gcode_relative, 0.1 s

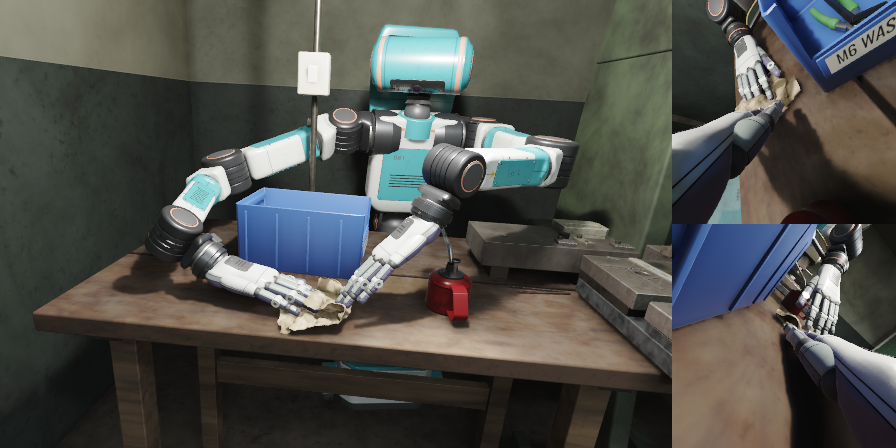R 603 -346 673, 8 33 -94, 24 91 34, 26, tips 56 104 74, 27 140 92, 4 150 97, -18 142 92, -39 120 81. L 633 -135 738, 9 22 -97, -9 97 21, 26, tips 55 -104 74, 27 -140 92, 4 -150 97, -17 -142 92, -40 -121 81. Camera 1205 -301 1036, -95 9 -29, 7 100 5

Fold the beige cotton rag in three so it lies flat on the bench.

T1 G91 G1 X0.0 Y0.0 Z0.0 A0.0 B0.0 C0.0 S10.8
T2 G91 G1 X0.0 Y-0.2 Z-2.3 A0.0 B0.0 C0.0 S26.2
